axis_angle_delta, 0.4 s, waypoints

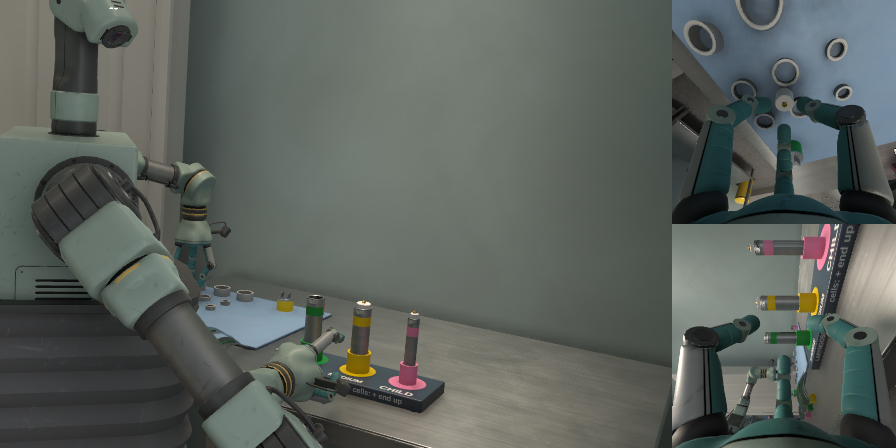R 433 32 96, 70 71 0, -36 35 -87, 61, tips 0 -39 146, 33 19 146, -33 19 146. L 297 701 62, 0 0 -100, 78 -63 0, 34, tips 0 25 146, 21 -12 146, -22 -12 146. Base. Camera 33 -1167 520, 31 94 -16, 95 -30 8

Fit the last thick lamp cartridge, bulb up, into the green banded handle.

right position: 0.0 0.0 0.0; rotation: 1.00 0.02 0.04 0.1; thumb: 0.0 0.0 0.0; index: 0.0 0.0 0.0; middle: 0.0 0.0 0.0
left position: 0.1 0.0 -2.2; rotation: 0.92 -0.38 -0.04 0.1; gripper: 3.4; thumb: 0.0 0.0 0.0; index: 0.0 0.0 0.0; middle: 0.0 0.0 0.0
base: 0.0 0.0 0.0
